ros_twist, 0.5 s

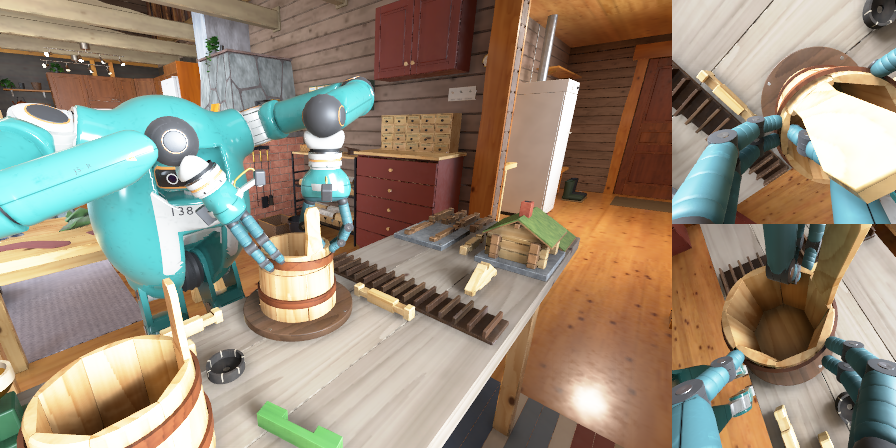R 414 8 143, 14 51 -85, 94 -35 -5, 88, tips 0 -53 145, 12 53 146, -12 50 147. L 473 108 141, 1 0 -100, -70 -72 0, 4, tips 0 11 144, 12 -9 145, -12 -10 146. Base. Camera 888 -268 364, -68 66 -31, 70 72 -1

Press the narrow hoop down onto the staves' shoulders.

right_twist: {linear: {x: 0.000, y: 0.004, z: -0.012}, angular: {x: 0.00, y: 0.02, z: 0.01}}
right_gripper: {position: 0.073}
right_thumb: {thumb_x: 0.000, thumb_y: 0.005, thumb_z: 0.002}
right_index: {index_x: 0.000, index_y: -0.005, index_z: 0.002}
right_middle: {middle_x: 0.000, middle_y: 0.000, middle_z: 0.000}
left_twist: {linear: {x: 0.000, y: 0.000, z: 0.000}, angular: {x: 0.00, y: 0.00, z: 0.00}}
left_gripper: {position: 0.000}
left_thumb: {thumb_x: 0.000, thumb_y: -0.009, thumb_z: -0.005}
left_index: {index_x: 0.000, index_y: 0.006, index_z: -0.002}
left_middle: {middle_x: 0.000, middle_y: 0.006, middle_z: -0.004}
cmd_vel: {linear: {x: 0.000, y: 0.000}, angular: {z: 0.000}}
